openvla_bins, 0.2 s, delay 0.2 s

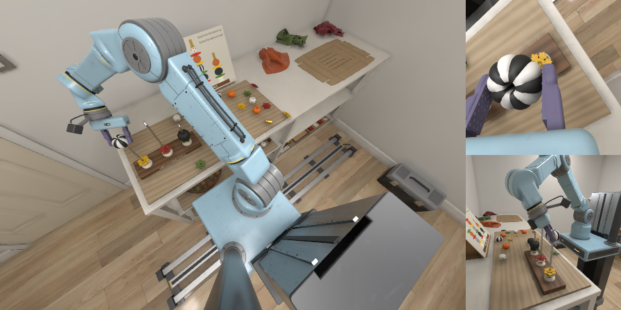R -428 -46 554, 10 86 50, -98 16 -9, 52. Camera 702, 0 -46 -89

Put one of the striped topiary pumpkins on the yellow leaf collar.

128 141 152 128 128 128 149
